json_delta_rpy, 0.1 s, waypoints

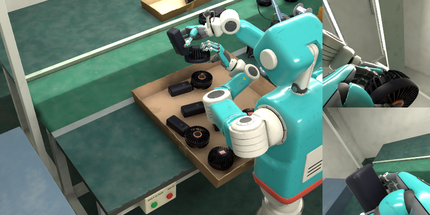R 458 57 329, -9 94 -33, 98 2 -22, 62, tips 10 -5 82, 14 67 83, 3 67 83, -8 67 80, -19 67 69. L 437 -19 275, 66 75 -9, -23 9 -97, 35, tips 8 -5 82, 13 -50 83, 3 -50 83, -8 -49 80, -18 -47 72. Camera -444 731 1083, 62 -41 -67, -57 -82 -1

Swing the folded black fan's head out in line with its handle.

{"right": {"position": {"x": -0.4, "y": -0.5, "z": -0.2}, "grip": 0.96, "thumb": {"thumb_x": -0.1, "thumb_y": 0.5, "thumb_z": -0.2}, "index": {"index_x": 0.0, "index_y": -0.1, "index_z": 0.0}, "middle": {"middle_x": 0.0, "middle_y": 0.2, "middle_z": 0.0}, "ring": {"ring_x": 0.0, "ring_y": -0.1, "ring_z": 0.0}, "little": {"little_x": 0.1, "little_y": 0.3, "little_z": 0.2}}, "left": {"position": {"x": 0.0, "y": 0.3, "z": -0.3}, "rotation": {"roll": -0.4, "pitch": 0.2, "yaw": -0.1}, "grip": 0.32, "thumb": {"thumb_x": 9.6, "thumb_y": -50.0, "thumb_z": -30.0}, "index": {"index_x": 0.1, "index_y": 27.3, "index_z": -11.0}, "middle": {"middle_x": 0.5, "middle_y": 14.4, "middle_z": -5.3}, "ring": {"ring_x": -0.3, "ring_y": 6.9, "ring_z": -1.7}, "little": {"little_x": 1.6, "little_y": 1.9, "little_z": -0.3}}}
